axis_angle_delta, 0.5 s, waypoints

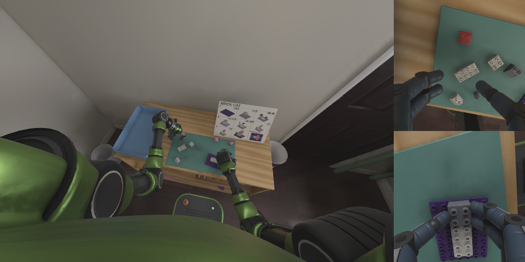R 437 -102 40, -4 -1 -100, -99 15 4, 25, tips 0 -21 144, 12 22 146, -12 22 146. L 521 240 142, 0 0 -100, 13 -99 0, 46, tips 0 32 145, 12 -31 146, -12 -31 146. Base. Camera 100 14 984, 51 10 -85, 19 -98 0

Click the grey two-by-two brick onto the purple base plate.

right position: 0.0 0.0 -1.1; gripper: 1.1; thumb: 0.0 1.9 -0.7; index: 0.0 -1.8 -0.6; middle: 0.0 -1.9 -0.7
left position: 0.0 0.0 0.0; thumb: 0.0 0.0 0.0; index: 0.0 0.0 0.0; middle: 0.0 0.0 0.0
base: 0.0 0.0 0.0
